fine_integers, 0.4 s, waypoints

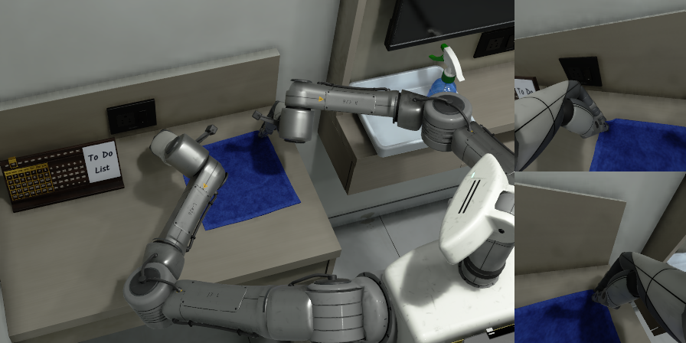R 761 128 40, 22 35 -91, 83 -56 -1, 0, tips 17 44 135, 18 57 136, 7 48 68, -11 47 60. L 748 349 40, 22 -34 -91, -83 -56 1, 0, tips 17 -42 135, 18 -56 136, 7 -49 68, -11 -46 60. Camera -442 616 1613, 55 -22 -80, -31 -95 5
76127,12797,4045,-25517,-13437,-5352,0,1735,4375,13483,1798,5737,13620,699,4814,6774,-1083,4667,6049,74831,34905,4014,25474,-13535,5302,0,1702,-4190,13517,1789,-5557,13565,710,-4874,6764,-1092,-4626,6006

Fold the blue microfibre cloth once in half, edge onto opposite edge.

73230,12204,7257,-24052,-15615,-4767,14,2222,8008,11611,2505,2030,11519,697,4814,6759,-1081,4620,6082,72065,34484,7372,24024,-15627,4736,12,2201,-7984,11614,2574,-2066,11576,712,-4827,6739,-1088,-4547,6073
